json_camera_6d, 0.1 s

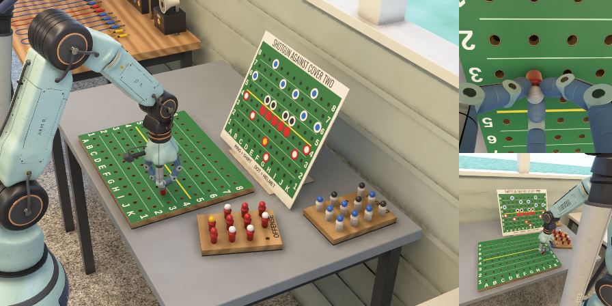R -179 81 1769, -1 81 58, 4 -58 81, 9, tips 0 -13 144, 11 7 143, -10 7 143. Base. Camera 1092, 1 -84 -55
{"arm": {"position": [-0.179, 0.081, 1.769], "rotation": [-0.999, -0.035, 0.025, 0.041, -0.581, 0.813], "gripper": 0.009, "thumb": [0.000, -0.013, 0.144], "index": [0.011, 0.007, 0.143], "middle": [-0.010, 0.007, 0.143]}, "base": [0.000, 0.000, 0.000]}

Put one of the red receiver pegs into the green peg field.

{"arm": {"position": [-0.179, 0.090, 1.774], "rotation": [-0.999, -0.038, 0.023, 0.041, -0.576, 0.816], "gripper": 0.013, "thumb": [0.000, 0.009, 0.130], "index": [-0.015, -0.008, 0.122], "middle": [0.016, -0.009, 0.123]}, "base": [0.000, 0.000, 0.000]}
